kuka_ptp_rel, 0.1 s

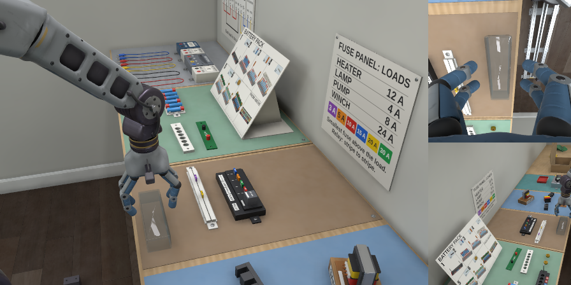R joints 27 7 127 0 45 -146, 653 -179 102, 1 -1 -100, -49 87 -1, 71, tips 19 -43 147, 18 44 147, -18 44 146, -18 -44 146. Torso joints 342. Base. Camera 13 -491 681, 83 21 -52, 24 -97 -1

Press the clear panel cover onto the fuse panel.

GRIP(71.5)
